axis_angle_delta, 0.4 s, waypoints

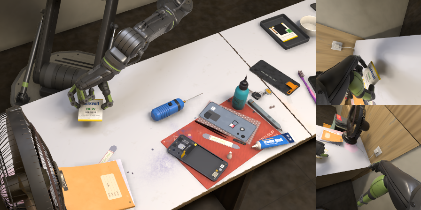R 425 28 303, 0 0 -100, 100 0 0, 96, tips 15 -12 123, 21 106 124, 4 106 125, -13 107 122, -28 104 102. L 528 314 52, 45 13 -89, -27 96 0, 37, tips 14 -11 112, 15 -82 111, 6 -45 63, -10 -43 56, -22 -42 51. Camera 1325 641 1065, -65 -11 -76, -24 97 6

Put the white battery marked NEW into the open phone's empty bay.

right position: 0.0 0.0 0.0
left position: 1.4 9.1 1.3; rotation: 0.00 0.03 1.00 13.3; gripper: 2.2; thumb: 0.1 -1.8 -0.4; index: 0.2 1.7 -0.4; middle: 0.0 0.0 0.0; ring: 0.0 0.0 0.0; little: 0.0 0.0 0.0
